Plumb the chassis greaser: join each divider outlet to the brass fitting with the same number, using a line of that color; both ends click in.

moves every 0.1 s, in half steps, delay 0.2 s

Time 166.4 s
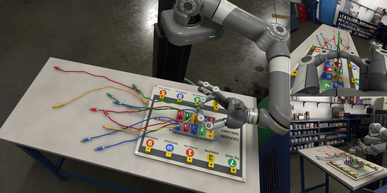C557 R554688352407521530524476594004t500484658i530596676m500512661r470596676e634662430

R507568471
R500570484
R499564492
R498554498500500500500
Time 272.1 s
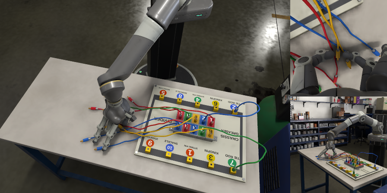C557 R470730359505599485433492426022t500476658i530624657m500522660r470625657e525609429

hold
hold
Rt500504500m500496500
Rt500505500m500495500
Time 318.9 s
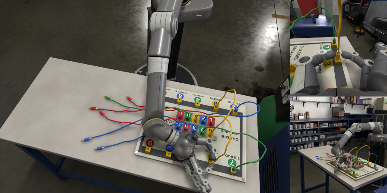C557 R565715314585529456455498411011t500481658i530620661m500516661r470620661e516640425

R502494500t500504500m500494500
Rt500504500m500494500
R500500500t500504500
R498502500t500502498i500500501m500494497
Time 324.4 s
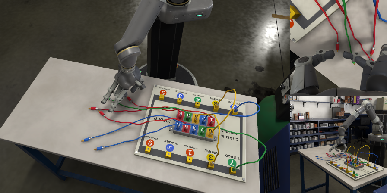C557 R478719398496600497423495436022t500476658i530625657m500522660r470625657e530579447

hold
hold
hold
R500512498500498500500
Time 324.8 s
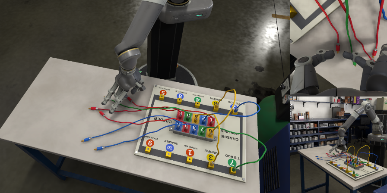C557 R478721399496600497423495436022t500476658i530625657m500522660r470625657e530580447

R502526496
R504538496500498500500
R504542498
R502532500
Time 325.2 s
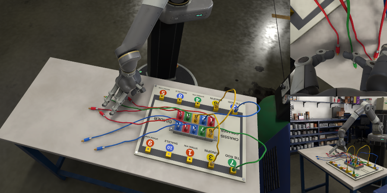C557 R478726398496600497424495435022t500476658i530625657m500522660r470625657e529583444

R500518500
R500508500
hold
hold
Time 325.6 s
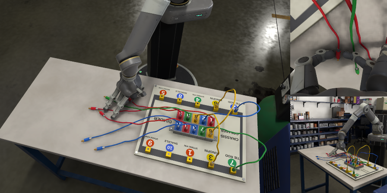C557 R479731398496600497424495435022t500476658i530625657m500522660r470625657e527585442

Rt500504500m500496500
Rt500505500m500495500
hold
Rt500504500m500495500
Rt500503500m500495500
Rt500503500m500495500
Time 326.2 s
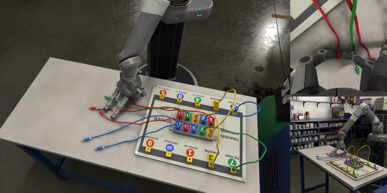C557 R479731398496600497424495435013t500481658i530625657m500517660r470625657e527585442

Rt500504500m500495500
Rt500499500m500499500
Rt500501498i500499501m500497498r500499501
Rt500502498i500494505m500496497r500496503
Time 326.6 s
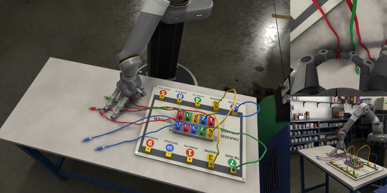C557 R479731398496600497424495435007t500483658i530625657m500513660r470625657e527585442

R500500500t500503498i500493506m500495497r500495504
R500494500i500492506r500495504
R500486500t500503499i500492506m500495498r500492506
R500478500i500492506m500494498r500492506
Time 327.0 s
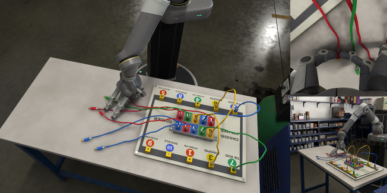C557 R479731398496600497424495435006t500483657i530619662m500512659r470620661e527585443

R500472500t500504498i500492505m500493497r500492506
R500472500t500505498i500492505m500492496r500492505
R500476502t500506498i500492505m500491496r500492505
R500486500t500506497i500492505m500491495r500492505
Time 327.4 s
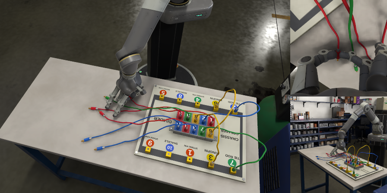C557 R479726398496600497424495435005t500483657i530609668m500512660r470612667e529582445

Rt500506497i500492505m500490495r500492505
Rt500506497i500494503r500492504
hold
R500498500t500508496m500487493
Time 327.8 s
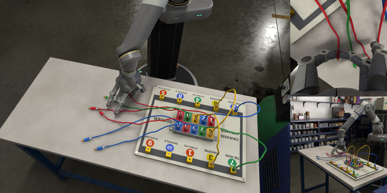C557 R479723398496600497424495435005t500484658i530600674m500512660r470602673e529581446

R502490500i500502499m500486492r500502499
R504476500500498500500t500509495i500505497r500505497
R508458497i500506497m500485491r500506497
R512440497498496498500t500510495i500505497m500484490
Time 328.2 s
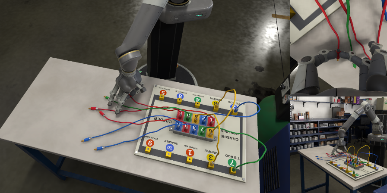C557 R479721398496600497424495435004t500484658i530600674m500512660r470600674e530579447

R517424492491494493500
R525412487486490485500t500510494m500483489
R530404481480488478500
R536402476475488472500t500511493i500499501m500481488r500499500
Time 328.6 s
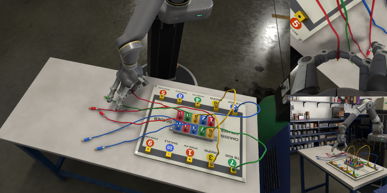C557 R482708396500600492427494432004t500484658i530604671m500512660r470604672e531569457

R541402474472486467500
R543402469470484463500t500512493i500498501m500480487r500498501e469474553
R540406464470486461500e471486535
R540414456470486461500t500513492i500497501m500479486r500498501
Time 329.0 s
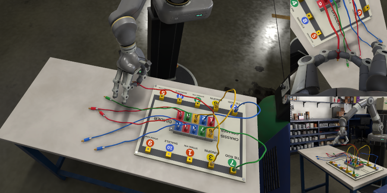C557 R493683390526592472434495425004t500484658i530603672m500512660r470603672e524561472

R534428440470486461500
R528448423472486459500t500514492i500497501m500477485r500497502
R522466403473486457500
R517480392473486457500t500515491i500498502m500476483r500497502
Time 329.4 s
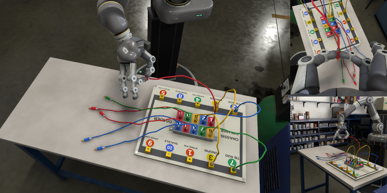C557 R500667379550576459440496420004t500484658i530600673m500512660r470601673e516563471

R515496394476486458500
R516510398478488460500t500515490i500497502m500475482r500497501
R518530404480492466500
R521548409483494472500
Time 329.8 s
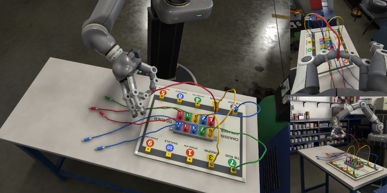C557 R506664354577546455450498413004t500484658i530598675m500512660r470598675e501582455

R526564417488496481500i500498501r500498501
R528578423493498489500
R540584436
R551588450
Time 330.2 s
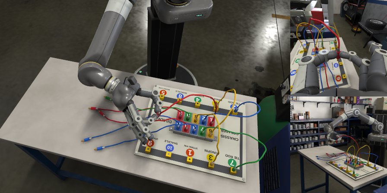C557 R510674337584532456455498411004t500484658i530596676m500512660r470595676e494608442

R563588467
R570588479
R571586485
R567584487
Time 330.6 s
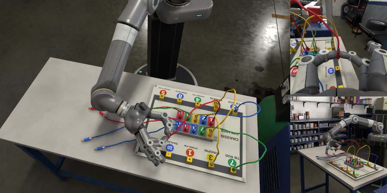C557 R522692327585530456455498411004t500484658i530595677m500512660r470595676e498622435

R559574484
R556560480
R552538477
R546520477
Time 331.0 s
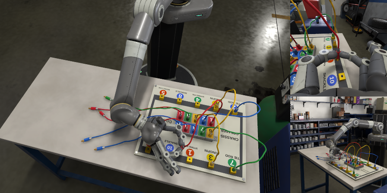C557 R536709324585529456454498411004t500484658i530595677m500512660r470594676e503632430

R532508483
R521502490
R510500495
R504500498
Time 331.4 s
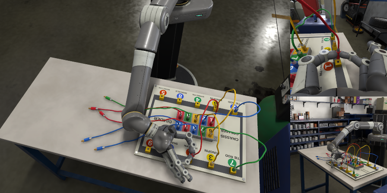C557 R546713319585530456454498411004t500484658i530595677m500512660r470594676e507636428

R502500500
hold
hold
hold
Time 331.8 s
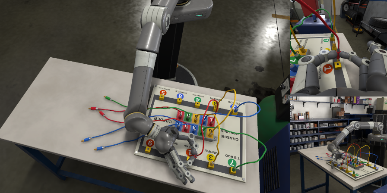C557 R546714319584530456454498411004t500484658i530595677m500512660r470594676e508636428

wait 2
R496506500
R494514499
R494518501
R496516502
R498510500
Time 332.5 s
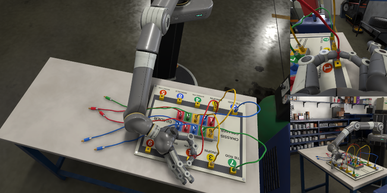C557 R545716319584530456454498411004t500484658i530595677m500512660r470594676e507639428

R498510500
R496508502
R492504505
R490504505
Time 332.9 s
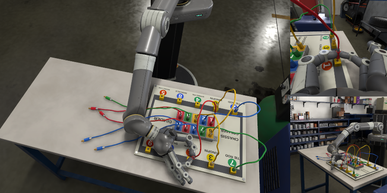C557 R545718319585530456454498411004t500484658i530595677m500512660r470594676e507641428

R488506505m500474481
R486508503
R486508503
hold
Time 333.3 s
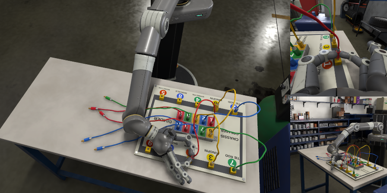C557 R544718320585529456454498411004t500484658i530595677m500512661r470594676e507642428

R494506503
R494504503
hold
hold
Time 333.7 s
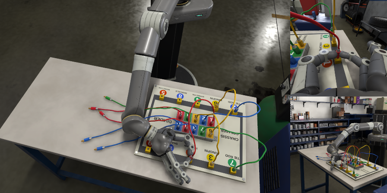C557 R543719320585529455454498411005t500484659i530595677m500512661r470594676e506642428

hold
hold
hold
R496502500t500508495m500485491
R498500500t500500499m500499500
